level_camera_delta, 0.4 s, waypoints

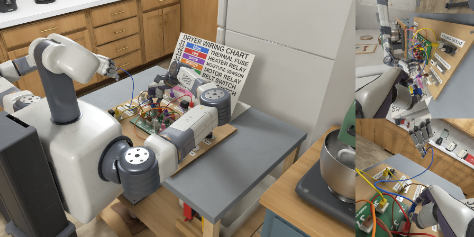R -116 734 1169, -18 98 -11, -70 -4 72, 2, tips 16 35 124, 17 60 125, 7 45 63, -10 43 56, -22 42 51. L -293 637 1265, 54 65 54, -71 0 71, 4, tips 16 -33 124, 16 -61 125, 7 -44 65, -10 -42 59, -22 -40 53. Base. Camera 789, -1 57 82, 100 2 0

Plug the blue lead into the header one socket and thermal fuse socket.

R499499501495499496505t500496500i499502500m500499501r500500500l500500500 L500501501499500501497t500495499i500505499m500500500r500500500l500500500 B500499500
